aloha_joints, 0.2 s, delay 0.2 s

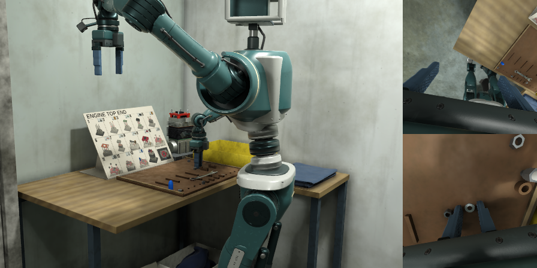R joints 40 74 -72 106 -111 65 36, 354 -387 842, 0 0 -100, -3 -100 0, 27. L joints 142 43 -118 94 126 -98 44, 428 232 1283, 0 0 -100, 0 -100 0, 110. Torso joints 481. Base. Camera -300 1400 1330, 33 -93 -18, -94 -34 2
[2.471, 0.743, -2.063, 1.636, 2.206, -1.706, 0.774, 1.00, 0.706, 1.295, -1.254, 1.841, -1.944, 1.138, 0.627, 0.25, 0.481, 0.000, 0.000, 0.000]

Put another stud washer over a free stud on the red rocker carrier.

[2.469, 0.737, -2.063, 1.629, 2.207, -1.708, 0.772, 1.00, 0.700, 1.287, -1.259, 1.830, -1.950, 1.128, 0.627, 0.08, 0.480, 0.000, 0.000, 0.000]
